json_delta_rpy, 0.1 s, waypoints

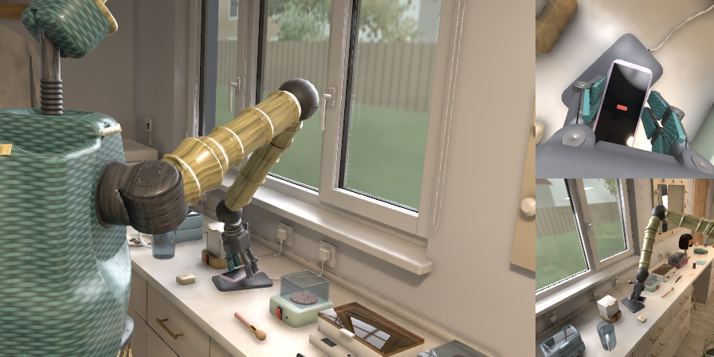R 745 -280 70, 30 -17 -94, -50 -87 0, 69. Camera -1035 -652 778, 96 16 -21, 18 -98 5

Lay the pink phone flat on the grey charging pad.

{"arm": {"position": {"x": 41.2, "y": -14.5, "z": -17.7}, "rotation": {"roll": -0.1, "pitch": -0.2, "yaw": -20.8}, "grip": 0.56}}
